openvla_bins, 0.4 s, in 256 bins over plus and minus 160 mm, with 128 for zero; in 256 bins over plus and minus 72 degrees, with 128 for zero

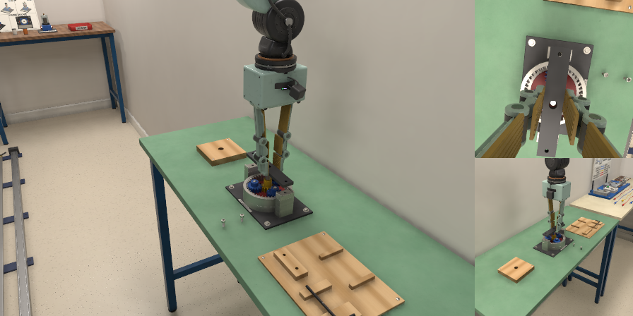R 83 12 945, 0 88 47, -88 23 -42, 29. Base. Camera 575, 0 -88 -47

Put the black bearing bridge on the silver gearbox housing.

128 135 132 128 128 128 0 128 128 128
